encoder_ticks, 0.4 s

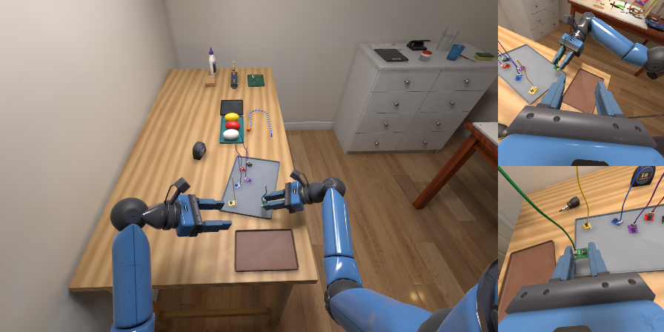R joints 18 18 81 63 -94 99, 584 -170 69, 27 85 -46, 95 -31 -2, 29. L joints -5 8 121 60 -97 132, 469 -8 209, 15 -87 -47, -99 -17 1, 56. Torso joints 630. Camera 110 -15 758, 69 -13 -72, -18 -98 0
2250,2252,2969,2762,976,3173,29,1994,2142,3426,2728,939,3545,56,630

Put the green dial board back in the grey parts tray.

2230,2282,2871,2748,1057,3141,0,1994,2143,3426,2728,939,3545,56,630
